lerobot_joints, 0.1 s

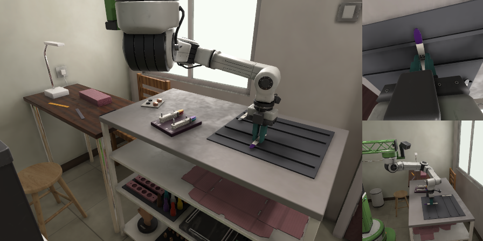R joints -30 81 104 107 -76 -79 101, 695 -173 875, 1 0 -100, 2 100 0, 15. Torso joints 438. Base. Camera -81 -412 1321, 71 56 -44, 61 -79 -1
{"j1.pos": -29.6, "j2.pos": 80.6, "j3.pos": 104.2, "j4.pos": 107.0, "j5.pos": -76.3, "j6.pos": -79.5, "j7.pos": 101.0, "grip.pos": 16, "t1.pos": 437.8, "forward.pos": 0.0, "left.pos": 0.0, "turn_left.pos": 0.0}

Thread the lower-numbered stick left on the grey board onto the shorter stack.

{"j1.pos": -29.7, "j2.pos": 81.2, "j3.pos": 103.5, "j4.pos": 107.5, "j5.pos": -77.0, "j6.pos": -80.0, "j7.pos": 100.9, "grip.pos": 11, "t1.pos": 437.8, "forward.pos": -0.1, "left.pos": 0.0, "turn_left.pos": 0.0}
